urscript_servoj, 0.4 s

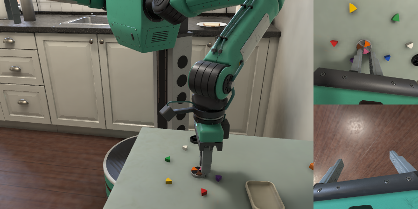R joints 100 10 -75 82 -82 107 -105, 576 37 302, 0 0 -100, 0 100 0, 110. L joints 30 107 -63 93 104 -59 131, 338 737 21, 0 1 -100, -58 -82 -1, 17. Torso joints 567. Camera 727 1115 418, -51 -75 -41, -83 56 -1
servoj([1.7391, 0.1734, -1.3117, 1.4352, -1.4397, 1.8752, -1.8383]) # right
rq_move(0) # right
servoj([0.5313, 1.8660, -1.0910, 1.6256, 1.8221, -1.0297, 2.2889]) # left
rq_move(215) # left
set_torso([0.567])

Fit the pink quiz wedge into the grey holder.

servoj([1.7391, 0.1742, -1.3115, 1.4363, -1.4395, 1.8752, -1.8378]) # right
servoj([0.5424, 1.8958, -1.0650, 1.6401, 1.8383, -1.0691, 2.2843]) # left
rq_move(160) # left
